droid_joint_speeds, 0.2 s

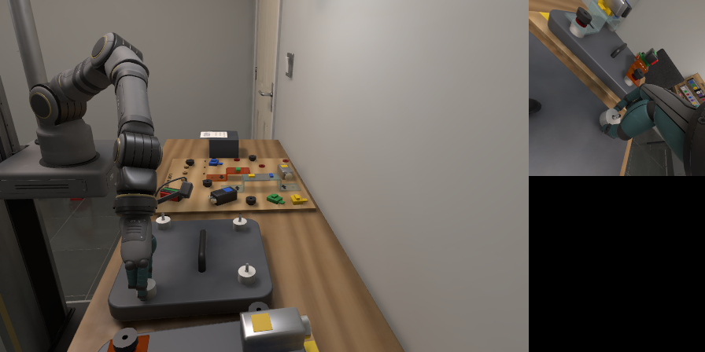R joints 26 56 -44 78 23 26 27, 359 -501 51, 0 0 -100, 1 -100 0, 14, tips 12 20 105, 13 56 106, 6 38 52. Torso joints 579. Base. Camera 478 -911 424, 14 90 -40, 99 -14 5

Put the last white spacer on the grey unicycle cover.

[0.00, 0.01, 0.00, 0.00, 0.00, 0.00, 0.00, 0.99, -0.002, -0.046, 0.011, -0.001, 0.039, 0.012, 0.000, 0.000, 0.000, 0.000, 0.000, 0.000, 0.00]
